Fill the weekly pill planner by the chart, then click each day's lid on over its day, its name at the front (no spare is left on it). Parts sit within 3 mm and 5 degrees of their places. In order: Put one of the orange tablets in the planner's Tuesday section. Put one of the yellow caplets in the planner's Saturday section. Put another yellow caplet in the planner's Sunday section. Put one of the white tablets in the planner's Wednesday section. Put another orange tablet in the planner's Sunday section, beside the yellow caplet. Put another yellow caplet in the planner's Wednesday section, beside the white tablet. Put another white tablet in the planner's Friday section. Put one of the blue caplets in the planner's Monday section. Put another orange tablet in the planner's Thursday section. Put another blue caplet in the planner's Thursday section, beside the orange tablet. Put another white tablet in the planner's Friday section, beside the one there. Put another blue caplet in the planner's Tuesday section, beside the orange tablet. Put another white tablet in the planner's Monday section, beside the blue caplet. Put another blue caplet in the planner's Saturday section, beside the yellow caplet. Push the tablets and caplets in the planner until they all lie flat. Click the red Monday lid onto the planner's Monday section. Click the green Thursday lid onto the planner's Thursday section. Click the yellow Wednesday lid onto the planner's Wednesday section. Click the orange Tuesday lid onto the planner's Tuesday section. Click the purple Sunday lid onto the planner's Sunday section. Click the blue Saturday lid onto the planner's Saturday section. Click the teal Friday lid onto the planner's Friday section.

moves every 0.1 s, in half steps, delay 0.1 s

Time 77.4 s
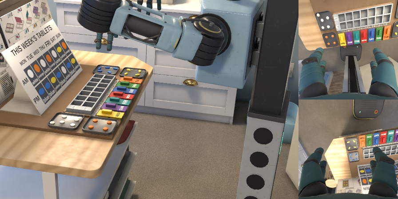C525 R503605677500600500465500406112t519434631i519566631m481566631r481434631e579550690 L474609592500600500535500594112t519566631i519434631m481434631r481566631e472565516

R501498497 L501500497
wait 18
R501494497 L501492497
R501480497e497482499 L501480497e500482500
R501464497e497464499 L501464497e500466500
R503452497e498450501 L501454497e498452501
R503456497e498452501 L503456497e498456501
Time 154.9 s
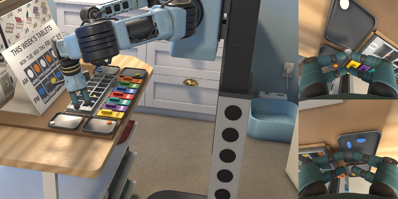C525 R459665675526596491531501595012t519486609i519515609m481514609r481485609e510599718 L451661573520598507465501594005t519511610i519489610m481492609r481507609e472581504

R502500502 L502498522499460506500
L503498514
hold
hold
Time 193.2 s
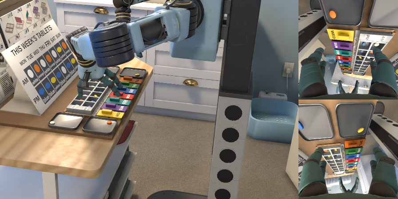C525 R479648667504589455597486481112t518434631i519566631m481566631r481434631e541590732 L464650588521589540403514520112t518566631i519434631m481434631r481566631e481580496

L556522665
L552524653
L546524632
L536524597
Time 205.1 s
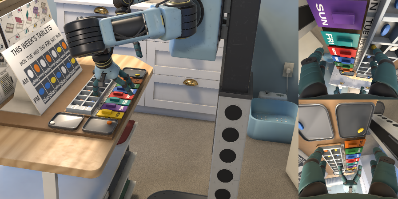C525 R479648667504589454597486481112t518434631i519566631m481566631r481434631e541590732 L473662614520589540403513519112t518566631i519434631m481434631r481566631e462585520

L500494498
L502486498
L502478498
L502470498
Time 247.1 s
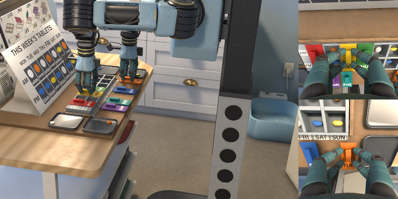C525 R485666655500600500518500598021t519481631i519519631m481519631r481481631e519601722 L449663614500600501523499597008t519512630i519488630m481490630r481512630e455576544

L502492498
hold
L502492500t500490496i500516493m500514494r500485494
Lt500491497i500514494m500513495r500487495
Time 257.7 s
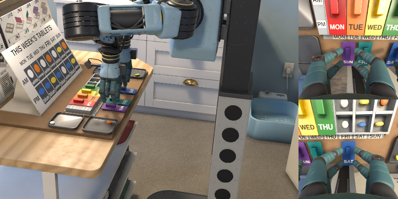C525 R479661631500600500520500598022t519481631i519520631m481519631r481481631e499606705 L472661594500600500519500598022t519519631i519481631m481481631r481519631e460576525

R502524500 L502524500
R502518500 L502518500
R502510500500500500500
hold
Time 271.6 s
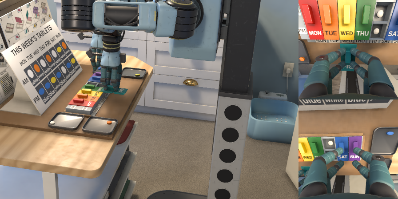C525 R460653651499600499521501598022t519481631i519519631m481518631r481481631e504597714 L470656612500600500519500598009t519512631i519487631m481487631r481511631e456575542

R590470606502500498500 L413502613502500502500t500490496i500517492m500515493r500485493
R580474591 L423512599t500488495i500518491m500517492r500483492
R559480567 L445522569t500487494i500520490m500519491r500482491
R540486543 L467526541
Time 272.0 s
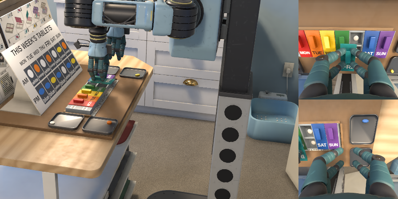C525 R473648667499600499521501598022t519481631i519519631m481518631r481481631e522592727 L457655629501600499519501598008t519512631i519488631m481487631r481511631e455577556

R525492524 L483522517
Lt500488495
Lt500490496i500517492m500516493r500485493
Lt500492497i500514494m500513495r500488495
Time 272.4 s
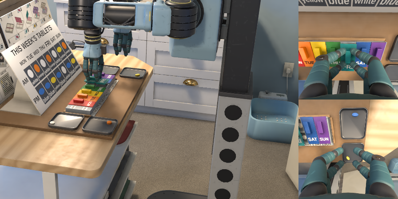C525 R478646673500600500520500598022t519481631i519519631m481518631r481481631e529589730 L452659634500600500519500598008t519512631i519488631m481487631r481511631e456580561

hold
Lt500491497
hold
hold
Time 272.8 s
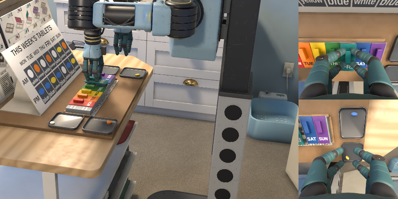C525 R478646673500600500521500598022t519481631i519519631m481518631r481481631e529589730 L452659634500600500519500598009t519512631i519487631m481487631r481511631e456580561

hold
R499498496
L501498496
hold
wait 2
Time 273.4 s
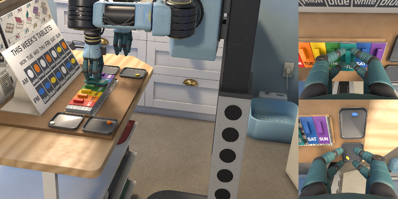C525 R478646673500600500521500598022t519481631i519519631m481518631r481481631e529589730 L452659634500600500519500598009t519512631i519487631m481487631r481511631e456580561

hold
L502504500500496500500
L502508500498494498500
L504512499
L504514499
L502516500
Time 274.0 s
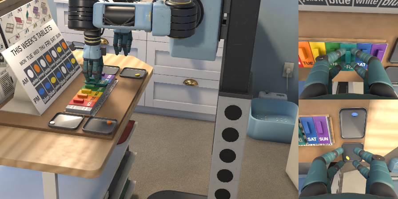C525 R478646673500600500521500598022t519481631i519519631m481518631r481481631e529589730 L452660634500600499517501599009t519512631i519487631m481487631r481511631e456581562

L502520498
L502522498502500502500
L502520498
L502518498t500490496i500516493m500515494r500487494
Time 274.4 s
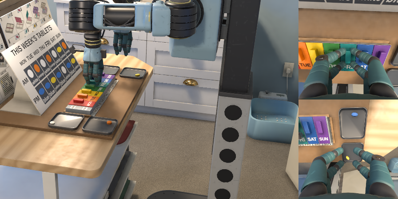C525 R478646673500600500521500598022t519481631i519519631m481518631r481481631e529589730 L453663634500600499517501599009t519512631i519487631m481487631r481511631e457582563

L502514498t500489495i500518492m500516493r500485493
L500508498t499488495i500519491m500518492r500482492
L500500498i500520490m500519491r500481491
L500496498
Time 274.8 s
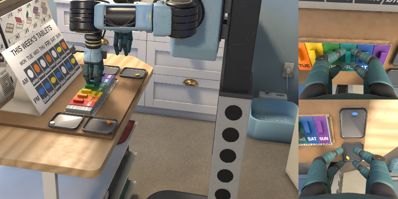C525 R478646673500600500521500598022t519481631i519519631m481518631r481481631e529589730 L453663634500600500517500599008t519512631i519488631m481487631r481511631e457583562

L502492498
L502490498
hold
hold
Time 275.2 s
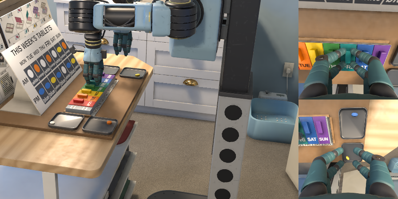C525 R478646673500600500521500598022t519481631i519519631m481518631r481481631e529589730 L453663634500600500517500599008t518512631i519488631m481487631r481511631e456582562

hold
hold
hold
L500502498t500494497i500510496m500510496r500490496
L502506498t500501500i500501500m500501500r500501500
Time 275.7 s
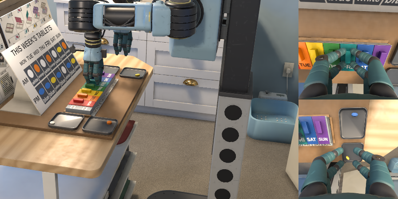C525 R478646673500600500521500598022t519481631i519519631m481518631r481481631e529589730 L453662634500600500517500599008t518512631i519488631m481487631r481511631e456582562

L502508498t500502500i500498500m500498500r500502500
Lt500504500i500496500m500496500r500504500
Lt500505500i500494500m500494500r500506500
L502498498r500506500
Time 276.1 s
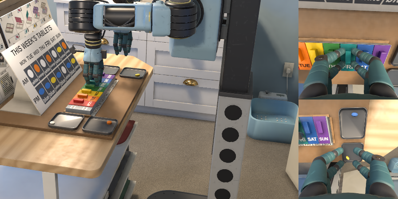C525 R478646673500600500521500598022t519481631i519519631m481518631r481481631e529589730 L453663634500600500517500599013t519515631i519485631m481485631r481514631e456582562

L502496498i500495500r500507500
L500492498i500496500
L500482498i500499500m500501500r500501500
L501470496m500501500r500499500e498480500
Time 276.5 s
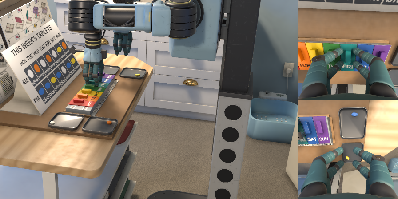C525 R478646673500600500521500598022t519481631i519519631m481518631r481481631e529589730 L453663634500600500517500599023t519519631i519480631m481480631r481520631e456582562

L503458483i500501500
L505448462
L507452426
L508460389
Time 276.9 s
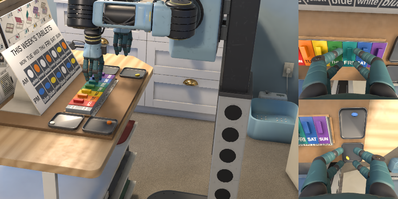C525 R478646673500600500521500598022t519481631i519519631m481518631r481481631e529590730 L453657633500600500517500599022t519519631i519480631m481481631r481520631e456578560

L511470358
L511476339
L514478329
L515480326e550480338
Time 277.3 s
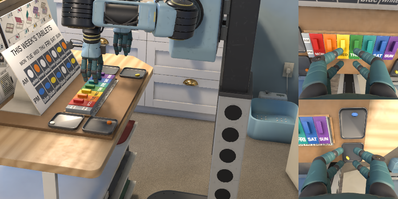C525 R478646673500600500521500598022t519481631i519519631m481518631r481481631e529590730 L454652614499600501517499599022t519519631i519481631m481481631r481519631e456573540

L515480326
L516480332
L514482351
L513486372
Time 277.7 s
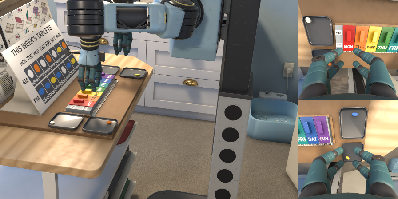C525 R478646673500600500521500598022t519481631i519519631m481518631r481481631e529589730 L455648587499600501517499599022t519519631i519481631m481481631r481519631e465571514

L511490404
L508494433
R502500502 L505496462
hold
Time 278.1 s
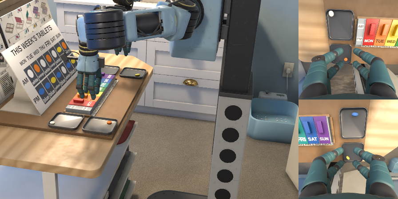C525 R478646673500600500521500598022t519481631i519519631m481518631r481481631e529589730 L457646570499600501517499599022t519519631i519481631m481481631r481519631e478572499

hold
hold
hold
hold
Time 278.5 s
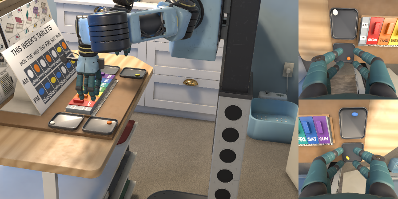C525 R478646673500600500521500598022t519481631i519519631m481518631r481481631e529589730 L457646568500600500517500599022t519519631i519481631m481481631r481519631e480573497

hold
hold
hold
hold
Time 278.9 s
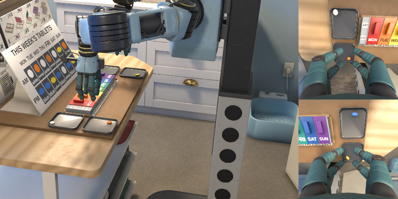C525 R478646673500600500521500598022t519481631i519519631m481518631r481481631e529589730 L457646568500600500517500599022t519519631i519481631m481481631r481519631e480573497

hold
hold
hold
hold
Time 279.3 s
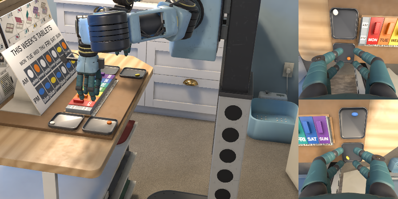C525 R478646673500600500521500598022t519481631i519519631m481518631r481481631e529589730 L457646568500600500517500599022t519519631i519481631m481481631r481519631e480573497

done
